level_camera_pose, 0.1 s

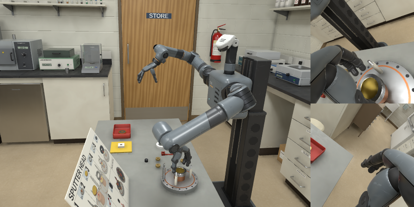R -47 391 1618, -1 100 1, -99 0 -10, 96, tips 17 -13 122, 29 106 123, 6 107 125, -18 107 121. L 120 599 893, -2 100 1, -72 0 -70, 64, tips 17 -6 124, 27 -86 125, 6 -87 125, -13 -40 67. Base. Camera 681, 1 33 95, 100 -2 0
R488598654499600501401500490096t500500500i500500500m500500500r500500500 L530650473498600501428500430064t500500500i500500500m500500500r500500500 B500500500

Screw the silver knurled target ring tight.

L530650473498600501428500430057t500494500i500504500m500506500
